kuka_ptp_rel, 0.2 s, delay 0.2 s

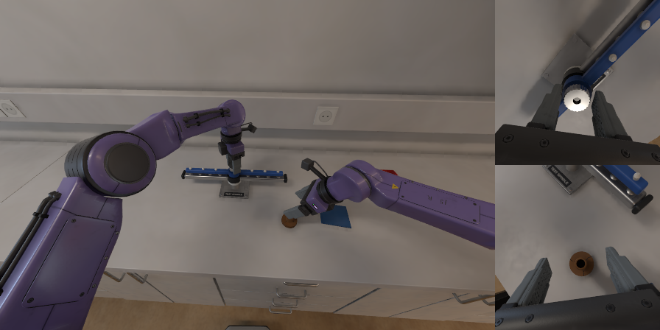R joints 106 69 77 127 76 65 -15, 463 -147 107, 30 44 -85, 83 -56 0, 80. L joints 122 -5 31 52 2 -88 172, 623 57 121, 0 0 -100, -88 -47 0, 45. Torso joints 750. Base. Camera 133 -1 572, 74 1 -67, 1 -100 0

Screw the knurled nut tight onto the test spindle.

R: PTP_REL {A1 0.02, A2 0.10, A3 0.00, A4 0.08, A5 0.00, A6 0.00, A7 -0.03}
L: PTP_REL {A1 -0.13, A2 0.58, A3 1.13, A4 0.32, A5 -1.26, A6 -0.11, A7 -5.30}
